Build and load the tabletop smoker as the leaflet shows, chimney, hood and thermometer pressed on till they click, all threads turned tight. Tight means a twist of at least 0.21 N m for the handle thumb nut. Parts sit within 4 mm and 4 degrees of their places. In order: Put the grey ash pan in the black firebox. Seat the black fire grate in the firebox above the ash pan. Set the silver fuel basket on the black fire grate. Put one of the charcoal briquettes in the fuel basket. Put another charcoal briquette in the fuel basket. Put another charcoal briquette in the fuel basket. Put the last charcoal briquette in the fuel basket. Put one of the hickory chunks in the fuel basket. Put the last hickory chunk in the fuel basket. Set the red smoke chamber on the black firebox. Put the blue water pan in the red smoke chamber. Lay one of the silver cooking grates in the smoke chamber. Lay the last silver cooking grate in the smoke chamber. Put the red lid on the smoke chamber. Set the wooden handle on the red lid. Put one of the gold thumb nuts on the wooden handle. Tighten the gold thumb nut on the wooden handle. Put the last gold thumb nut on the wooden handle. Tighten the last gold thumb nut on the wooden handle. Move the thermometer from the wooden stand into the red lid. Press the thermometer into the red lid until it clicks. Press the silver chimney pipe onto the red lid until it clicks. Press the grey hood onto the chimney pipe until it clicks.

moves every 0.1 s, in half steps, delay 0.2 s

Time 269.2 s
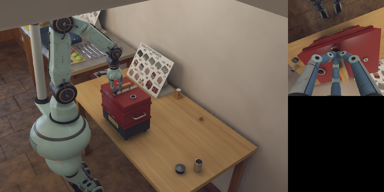C535 R461746613500600500501500600000t500493647i505504647m493503647e404628577

R500500500500384500500
R500500500500386500500
R500500500500386500500
R500500500500386500500t500504498
R500500500500384500500
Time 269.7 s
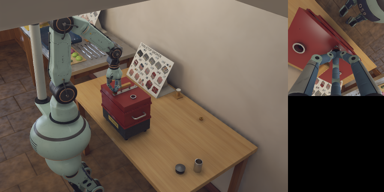C535 R461746613500600500412500548000t500493647i506504647m493503647e404628577

R498502499500392500500
R498512499500432500500
R500520500500482500500
R502516501500542500500
R500514500500588500500t500508496i490494494m509494494
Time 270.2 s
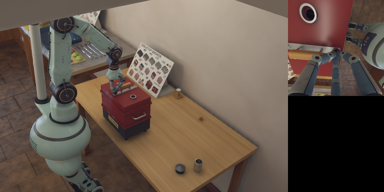C535 R461747612500600500402500478000t500493647i505504647m493504647e405628578

R500514500500610500500t500512494i485491491m514491491
R500514500500614500500
R500514500499614502500t500512494i485491491m514492491
R500514500499614502500
R502514501500614500500
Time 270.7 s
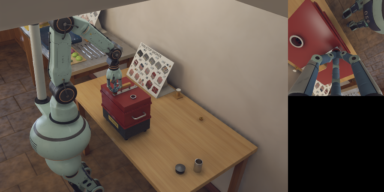C535 R461747612500600500424500565000t500494646i505504646m494503646e405628578

R500514500500614500500t500512494i484490491m515492491
R502514501500614500500
R502514501499616502500
R502514501499614502500
R502514501500612500500
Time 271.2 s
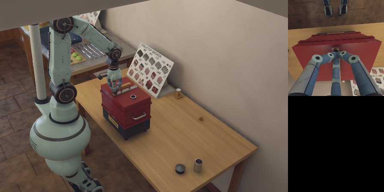C535 R461747612500600500518500598000t500494646i505503647m494503646e405628577

R503514499500614500500
R503514499500614500500
R501514498500614500500
R501514498500614500500
R501514498499614502500
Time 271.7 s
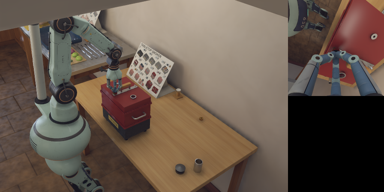C535 R461747613501600500593499536000t500494647i505503647m494503646e405628577

R500514500499612502500
R500514500498614499500
R501514498498614499500
R503514499499616502500
R503512499499606502500
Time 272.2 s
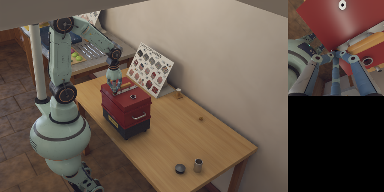C535 R461747613501600500578499437000t500494647i505503647m494503646e405628577

R501502498500568500500
R501492498500524500500
R501490498500488500500
R500494500498472499500
R500500500498478499500
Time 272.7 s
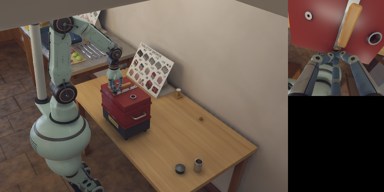C535 R461746612500600500543500410000t500494647i505504647m494503647e404628577

hold
R500500500500498500500
hold
hold
R500500500502500501500t500505496i492495493m507496494
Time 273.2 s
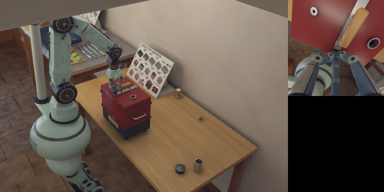C535 R461746612500600499552499415000t500494647i505504647m494503647e404628577

R500502500502498501500t500491499i506504498m494503499
Rt500484499i516509499m485508500
R500506500501498498500t500483501i516510501m485509501
R500512500501498498500m489507501
R498518499i505503501
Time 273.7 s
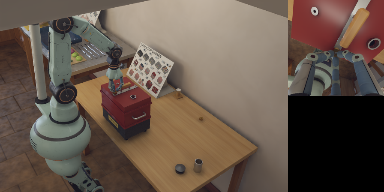C535 R461747613501600501553500415023t500480646i516510646m483509646e404628577

R500520500t500499500
R500516500
R500510500i500499500m501500500
hold
hold
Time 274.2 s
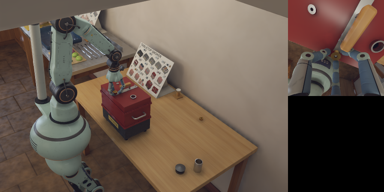C535 R461751613501600501554500416034t500475647i521513647m478512646e407628579

hold
Rt500505500i495497500m504498500
R499500497500502500500
Rt500505500i495497500m504498500
R500500500500502500500t500501500i495497500m504498500
R500500500500504500500i499499499m504498500
R500500500500506500500t500506497i493496496m506496497
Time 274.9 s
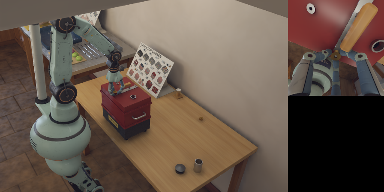C535 R461751612501600501553500415025t500479647i517510647m482510647e407628579

R500500500499518502500t500516493i481489489m517490490
R500500500499530502500t500524488i472484481m526485482
R500500500500536500500t500519491i476487486m520487487
R500500500500538500500t500520490i475488484m521486486
R501498498500540500500t500522488i471487481m522484483
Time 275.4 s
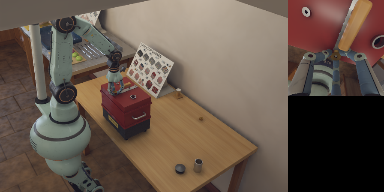C535 R461751612500600500538500407021t500481646i516508646m485510646e407628579

R503498499500540500500t500524487i468486479m524481481
R500500500500538500500t500525486i467487478m525480480
R498498499500538500500i468489478m525478479
R498498499500538500500i467491478m524477479
R500498500500538500500
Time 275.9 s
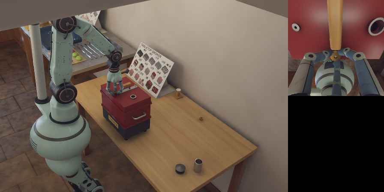C535 R461751612500600501502501400019t500482646i517504646m487513646e407628579

R500498500500538500500i466493478m523475479
R498498499499536502500
R498498499499524502500i465494478m522473479
hold
Ri465495478m522472478
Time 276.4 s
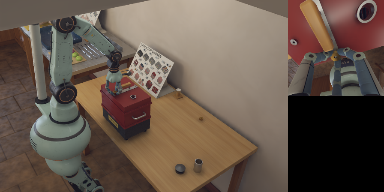C535 R461751612500600500469500405019t500482646i516503646m487513645e407628579

hold
Ri465497478m521471478
hold
hold
Rt501523487i464498479m521470478
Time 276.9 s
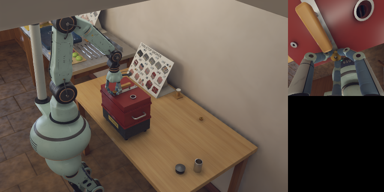C535 R461751612500600500468500405019t500482646i516504646m487513646e407628579

hold
hold
R498498499500500500500t500512494i480499491m513483490
R498498499498494499500t500501500i500499500m501500500
R497498501499462497500t500498500i502501500m499501500
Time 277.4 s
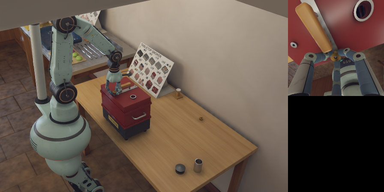C535 R461751612500600501469500405019t500482646i516505646m486512646e407628579

R497498501501428498500t500496500i503502500m497502500
R498500499500412500500i503502499
R500500500498412499500
R500500500498426499500
R500500500500446500500
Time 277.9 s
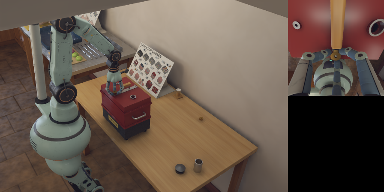C535 R461751612501600500529500404028t500477646i520507646m483515646e407628579

R500500500500472500500i501501500m499500500
Ri501502500
Rt500499500i501503501m498499500
R500500500500500500500i500503501m497498500
Rt500504501i496501501m502495501
R500500500500502500500t500504500i495500500m502496500
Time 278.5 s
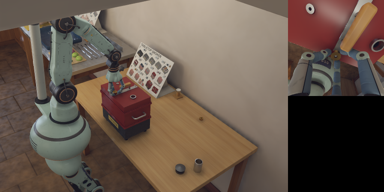C535 R461751612501600500552499414030t500477646i521509646m481514646e407628578

Rt500505500i495498500m503497500
R499500502500502500500t500501500i495498500m504497500
R500500500500502500500i499500500m504498500
R500500500500504500500t500505498i493496497m505497498
R500500500500506500500t500515493i482489489m516491490
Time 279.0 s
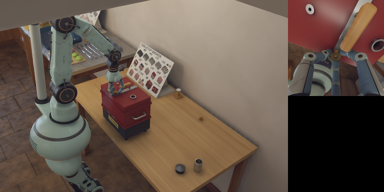C535 R461751612501600500551499414024t500480647i518510648m483510647e407628578

R500500500500518500500t500520490i476486485m522487486
R500500500500530500500m521487486
R500500500500538500500
R502498501500540500500t500519490i476487485m520485486
R502498501500538500500t500521489i472487482m521482484
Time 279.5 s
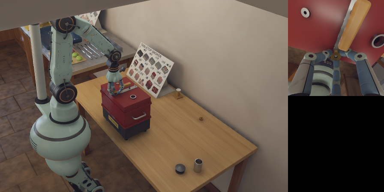C535 R460751612501600500535499406020t500482646i517508646m486511646e407628579

R502498501500538500500t500524487i468487479m522479481
R502498501500540500500t500525485i466488477m522477480
R502498501501538498500t500525486
R502498501501530498500i465490478m520475481
R503498499500520500500i465490477m519473481
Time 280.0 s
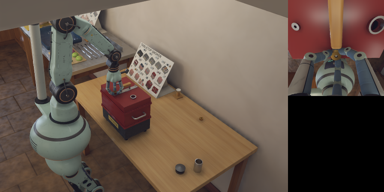C535 R460751612501600500501500400020t500482646i519505646m490514645e407628579

R500500500500496500500
Rt501524486i464492477m517471481
hold
hold
Rt501524486i464492477m517470480
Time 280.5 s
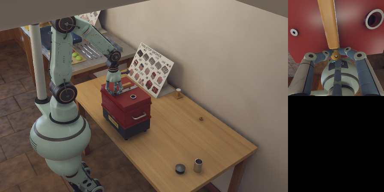C535 R460751613502600500496500400020t500482646i518506646m490513645e407628578

Rt501519490i472490483m516477485
R500498500t500507497i490498496m506493496
Rt500499500i501501500m499501500
Rt500497500i502502500m497501500
Rt500495500i503503500m496502500
hold
Rt500499500m497501500
R500496500t500499500i500502500m496499501
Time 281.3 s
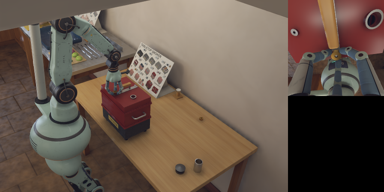C535 R460751613502600500495500400028t500477646i522507646m487516645e406628578

R500484500i499503500m495498501
R498468499i499503500m495497501
R486446492
R471434482i500502500m497499500
R447446467
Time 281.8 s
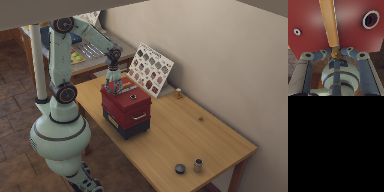C535 R460746612502600500495500400032t500476646i522511647m481513646e401627575

R431468456m499500500
R436486459
R453498468
R476502485
R493500496
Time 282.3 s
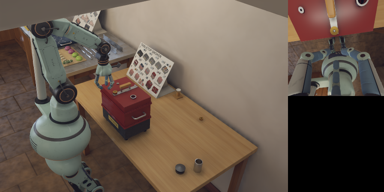C535 R445735603502600500495500400034t500476646i522512647m479513646e380629561

hold
hold
B501499500
B503495500
B507489500
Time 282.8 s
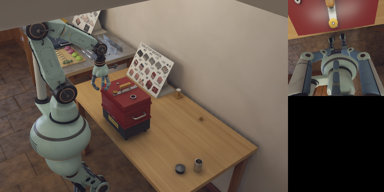C535 R444736602502600500495500400034t500476646i522513647m479513646e380629561

B510482500
B513477500
B516473499
B519469499
B520466499
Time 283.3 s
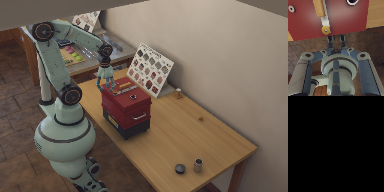C535 R454736597502600500495500400034t500476646i522513647m479513646e390629556

B521465500
B521464500
B520465499
B520466499
B519469500
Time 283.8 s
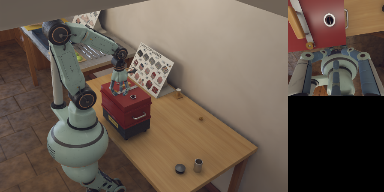C535 R475736588502600500494500400034t500476646i522513647m479513646e411629547

B517472500
B514476499
B511481499
B508487500
B504493500
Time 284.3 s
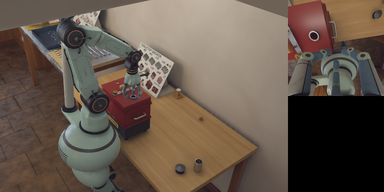C535 R490736581501600500494500400034t500476646i522513647m479513646e426629541

hold
hold
hold
hold
hold
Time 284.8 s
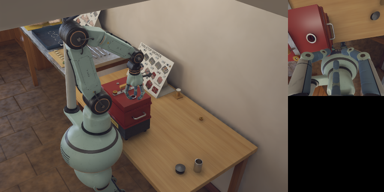C535 R492736581502600500494500400034t500476646i522513647m479513646e428629540

R519512510500494500500
R542526523501486498500
R570540535501480498500
R589548545502474496500
R598554550503470495500
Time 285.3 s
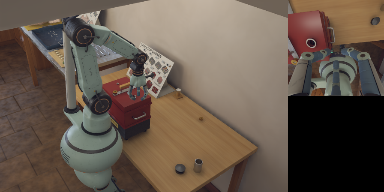C535 R500741585502600500503500400034t500476646i522513647m479513646e439627548

R601558552503468495500
R601558549503468495500
R602560550502468492500
R601556552502470492500
R603558553502468492500
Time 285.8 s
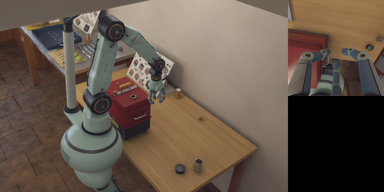C535 R527756599505600502531501405034t500476646i522513647m479513646e470632567

R603558553501468494500
R601558552501468494500
R601558552502468492500
R603558553502468492500
R601556552502470492500
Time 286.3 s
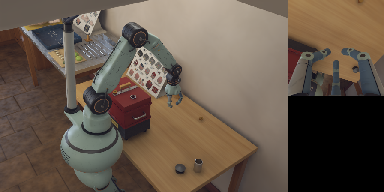C535 R557774615508600505560499420034t500476646i522513647m479513646e496648581

R600556551502470492500
R603558553502468492500
R601558552499468493500
R604558551499468493500
R601558552500470491500
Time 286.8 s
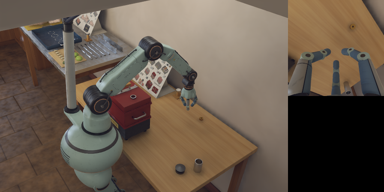C535 R582788628511599507579496438034t500476646i522513647m479513646e514673590

R593564547500472491500
R582570542502474492500
R555566529501484494500
R526556514
R509534505502498496500
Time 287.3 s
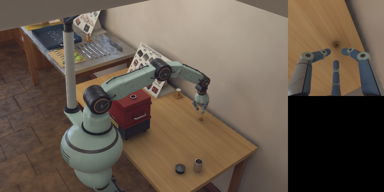C535 R604805639513599509590492458034t500476646i522513647m479513646e526707596

hold
hold
R501500503
hold
R500500500
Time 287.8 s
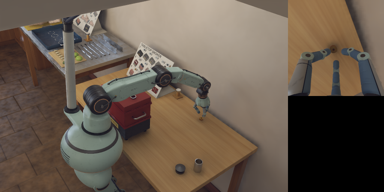C535 R605810640514598510591491459034t500476646i522513647m479513646e526712596

hold
R500502500
R498518499
R496536498
R498546499
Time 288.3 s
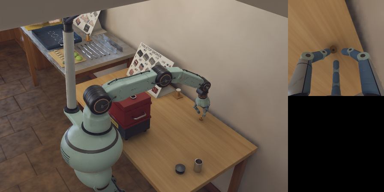C535 R605811640515598510591491459034t500476646i522513647m479513646e526713596

R498546499
R500528500
hold
hold
hold
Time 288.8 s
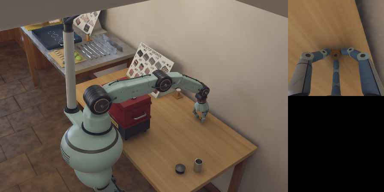C535 R604820640514598510591491459034t500476646i522513647m479513646e526720596

R500510500t500504500i496497500m503497500
R500516500
R500512500t500504500i496498500m504498500
R500504500t500504500i495498500m504498500
Rt500504500i495498500m504498500
Rt500501500i498499499m501499500
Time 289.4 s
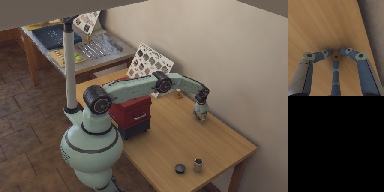C535 R604822640515598510591491459025t500480646i518510647m482511646e526722596

Rt500504498i494496496m506496497
Rt500508496i489493493m511494494
Rt500510495i486492493m513492493
Ri487493494
hold
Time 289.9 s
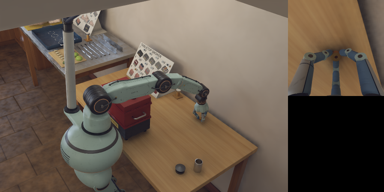C535 R604822640514598510591491459022t500481646i516509646m483510646e527722596

hold
R500484500
R500462500
R497430501500498500500
R489404499
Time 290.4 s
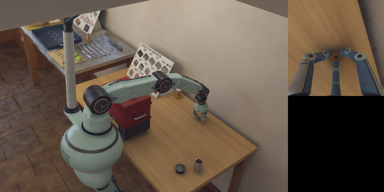C535 R604820640515598510591491459021t500481646i516509646m483509646e526718596

R476388498500498500500
R460386499499496502500
R442394498499494502500
R428406495499492502500
R412416494499490502500
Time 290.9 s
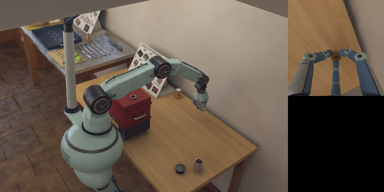C535 R598793640515598511592491461021t500481646i516509646m483509646e520688595

R401430495499488502500
R392438494499488502500
R389448495498488504500
R387452494498488504500i488495494
R387454494499488502500
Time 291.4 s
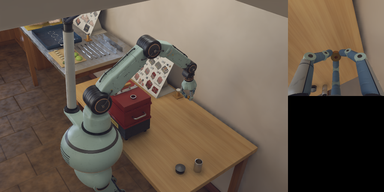C535 R572773638514598512595490471021t500481646i516509646m483509646e503659591

R386452493499488502500
R386452493498486504500
R387452494498486504500
R386452496499488502500
R386452496499488502500
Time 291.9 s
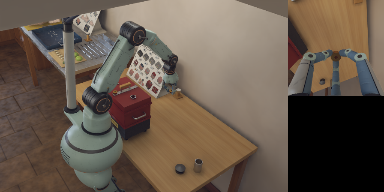C535 R542761636512598513598490482021t500481646i516509646m483509646e482641583

R387454494499486502500
R385452495499486502500
R389454495499488502500
R389452495499488502500
R394458495501488503500
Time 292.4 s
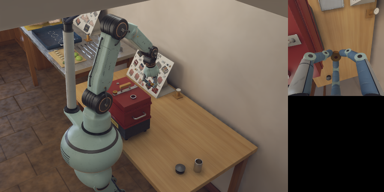C535 R512748634511598514599490494021t500481646i516509646m483509646e462631570

R420486496500492504500
R454514498498496504500
R479518500499498502500
hold
hold
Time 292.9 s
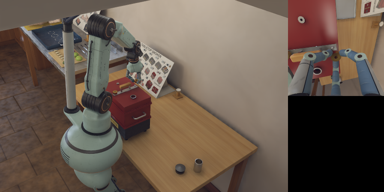C535 R491744633509598515600490501021t500481646i516509646m483509646e454628562

hold
hold
R499512506498500504500
R495520509494500506500
R496516507i489494495m514493493
